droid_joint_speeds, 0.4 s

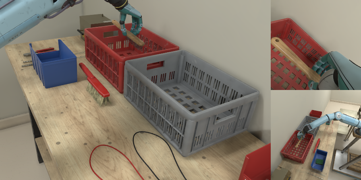R joints -12 64 47 52 108 -53 -126, 961 334 215, -1 -1 -100, 99 12 -1, 24, tips 15 27 124, 21 66 125, 4 66 125, -12 61 121, -27 62 109. Torso joints 751. Camera 384 -654 601, 46 72 -51, 86 -51 5

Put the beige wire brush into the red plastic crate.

[-0.10, 0.38, -0.07, -0.26, -0.14, 0.19, 0.03, 0.90, -0.003, -0.002, 0.001, 0.000, 0.000, 0.000, 0.000, 0.000, 0.000, 0.000, 0.000, 0.000, 0.000, 0.000, 0.000, 0.000]
